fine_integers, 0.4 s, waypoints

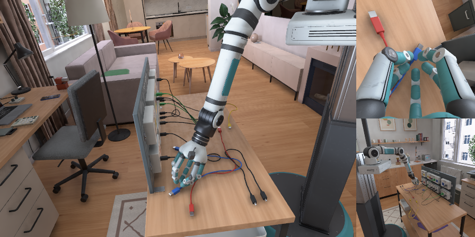R 413 606 841, 25 56 -79, 77 -61 -19, 24, tips 0 -20 147, 19 -6 146, 12 16 146, -12 17 147, -19 -6 147. Base. Camera 108 1088 1410, 45 -75 -48, -88 -47 -9
41303,60565,84145,-23946,-10665,-6698,2406,0,-1991,14660,1893,-601,14648,1159,1587,14650,-1214,1655,14668,-1903,-597,14684,0,0,0

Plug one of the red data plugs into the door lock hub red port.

39665,58711,87497,-23902,-10752,-6700,2510,0,-2018,14663,1941,-609,14647,1187,1636,14658,-1247,1655,14677,-1932,-632,14693,15,-30,0
